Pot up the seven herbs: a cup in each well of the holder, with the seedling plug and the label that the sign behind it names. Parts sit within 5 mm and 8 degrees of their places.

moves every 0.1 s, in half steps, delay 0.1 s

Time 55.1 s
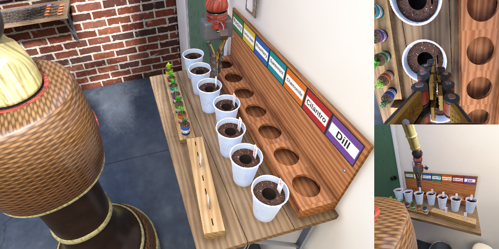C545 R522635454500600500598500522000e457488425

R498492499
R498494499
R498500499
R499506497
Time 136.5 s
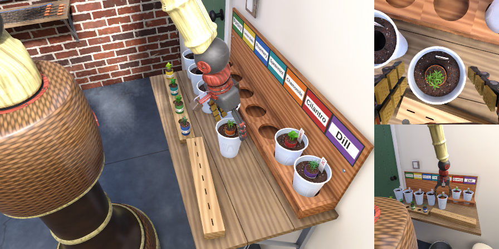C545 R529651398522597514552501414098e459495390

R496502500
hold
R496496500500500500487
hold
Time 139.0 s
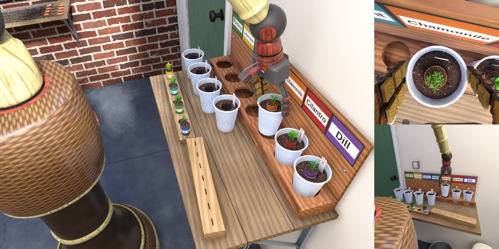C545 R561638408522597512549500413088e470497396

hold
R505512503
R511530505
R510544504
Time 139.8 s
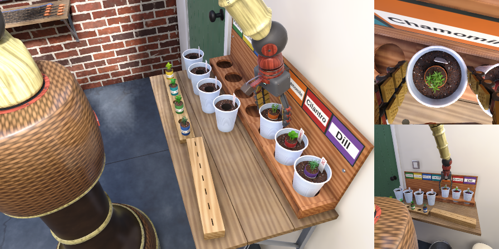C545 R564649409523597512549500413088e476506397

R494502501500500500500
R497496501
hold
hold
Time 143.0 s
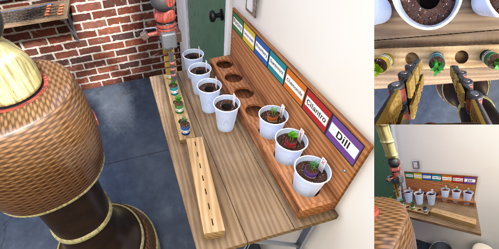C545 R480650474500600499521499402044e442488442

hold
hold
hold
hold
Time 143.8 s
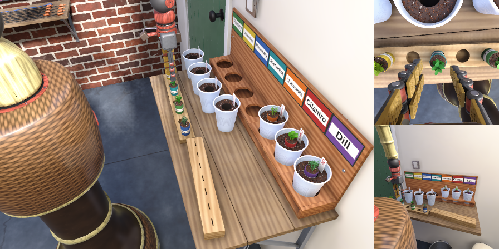C545 R480650474500600500521500402044e442488442

hold
R502514497
R503532495
R502546494
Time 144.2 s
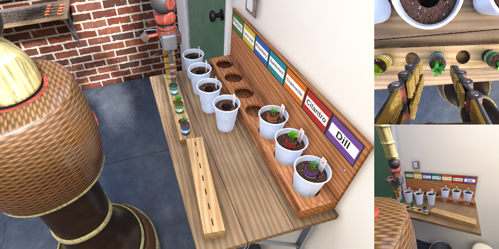C545 R480654473500600500521500402044e444491443

R500546496
R498540496
R498528496
R498512496
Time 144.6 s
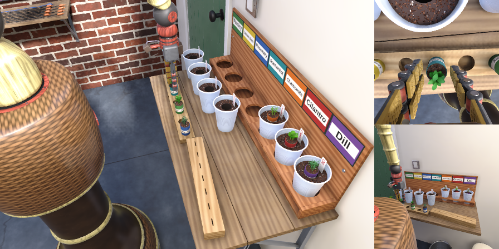C545 R481663473500600500521500402044e447498446

hold
hold
R499496497500500500487
hold
hold
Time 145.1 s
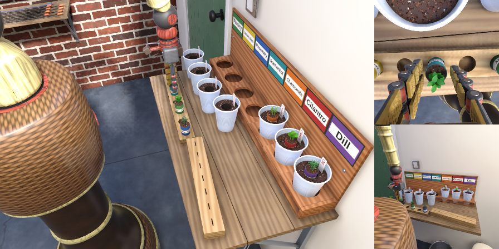C545 R480663473500600500521500402044e447498446

hold
hold
hold
hold
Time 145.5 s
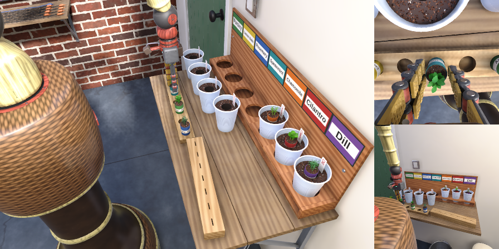C545 R480663473500600500521500402032e447498446

hold
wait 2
R499476497
R501454498
R505426496
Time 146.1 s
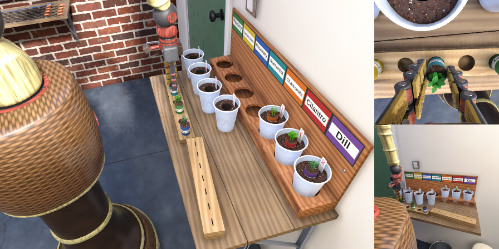C545 R481659473500600500521500402032e446495445

R509414487
R529414469
R548426450
R562436440500498500500
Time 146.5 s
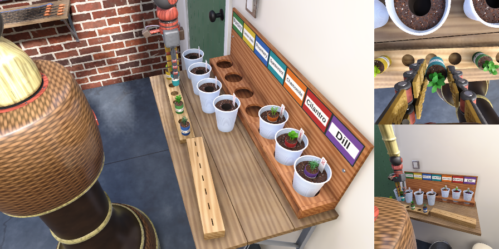C545 R486642468500600500521500402032e442484435

R567444436
R567454431
R568464430
R572478427498498499500
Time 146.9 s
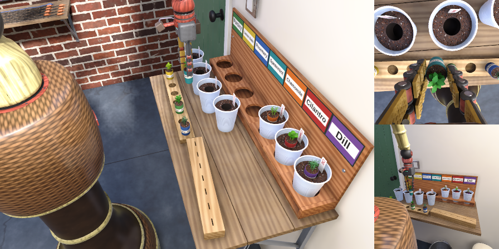C545 R501633454500600501522501402032e445479425

R575492427
R576498425500498500500
R576498425500498500500
R571500426498498499500
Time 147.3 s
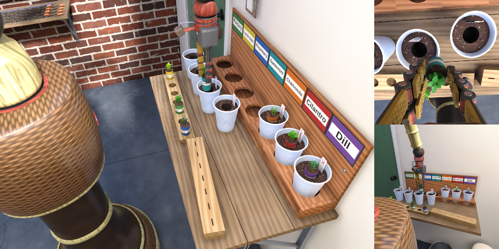C545 R517632438499600501524501403032e454482416

R562504435
R548506450
R532504468
R512502484
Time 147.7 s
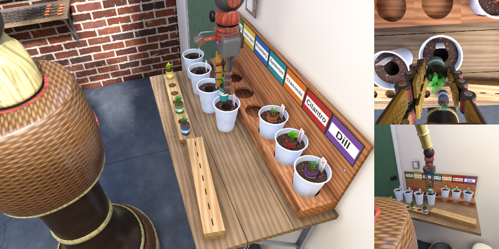C545 R528634427499600501524501403032e460486411

hold
hold
hold
hold
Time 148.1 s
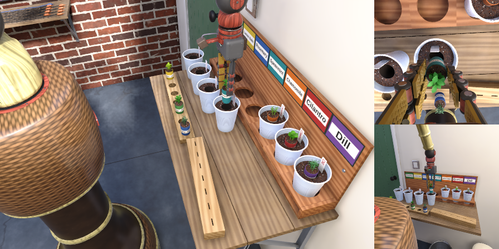C545 R528634427500600500524500403032e460486411

hold
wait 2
R496496502
hold
hold
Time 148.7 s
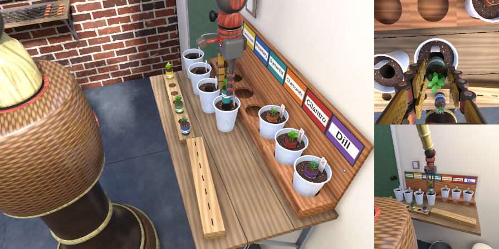C545 R528634427500600500524500403032e460486411

hold
R498512499
R497530501
R497544501
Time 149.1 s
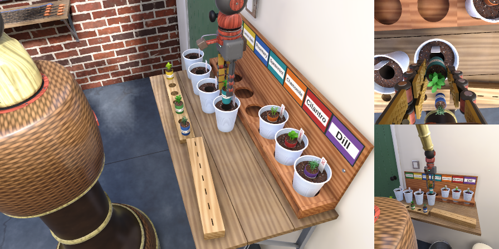C545 R528637427500600500524500403032e462489411

R500544500
R498542499
R497536501
R496530500
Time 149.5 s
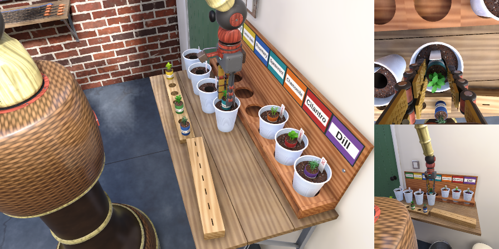C545 R528647427500600500524500403032e466495412

R496520500500498500507
R497510501
hold
Re512500503
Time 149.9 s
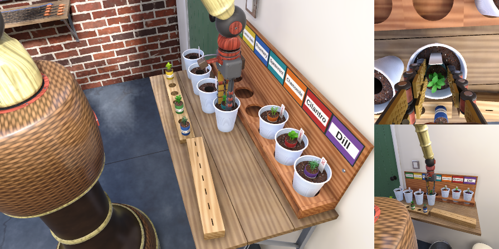C545 R528650427499600500525500403032e467497413

hold
R498496499
hold
hold
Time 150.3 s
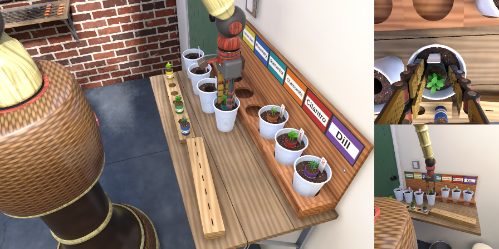C545 R528650427499600500525500403039e468497413

hold
R497480501500498496500
R497466501503494492500
R499466502506488487500
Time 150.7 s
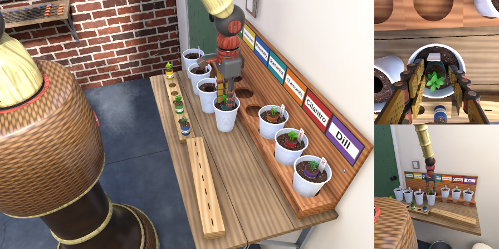C545 R528647427502600501527500404039e465494412

R498480499508482484540
R498488499507480481540
R500488500507478481540
R499488502508478479540
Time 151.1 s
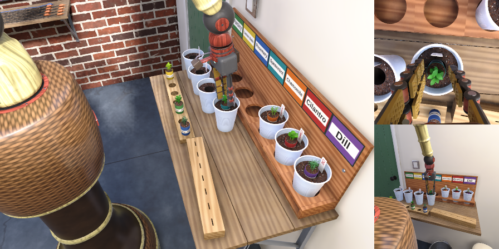C545 R528644427515599507540501409039e461489410

R497488501507480481540
R497490498505488489540
R498494499502496497540
R500498500501500498539
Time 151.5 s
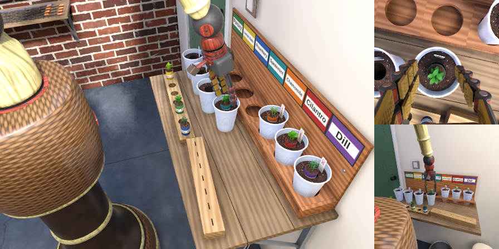C545 R528643427522597513549500413068e457488407

hold
hold
hold
hold
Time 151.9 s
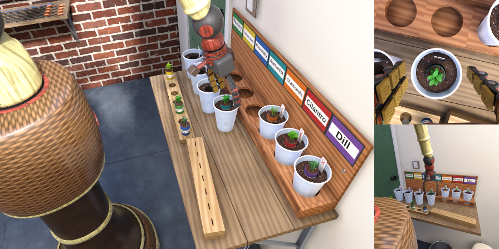C545 R529643427523597513549500413098e457488407

hold
hold
R497518501500502500500
R496538500500504500500
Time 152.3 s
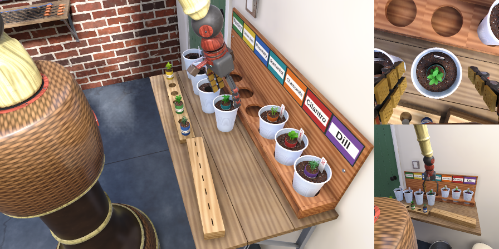C545 R529644427523597513548500412098e458489408

R494544501500504500500
R499532502
R496516500
R497502498
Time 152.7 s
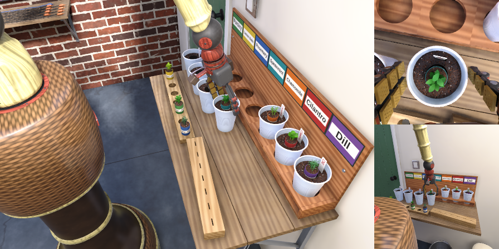C545 R528652428523597512546500411098e461495409

hold
R496496500500500500487
hold
hold
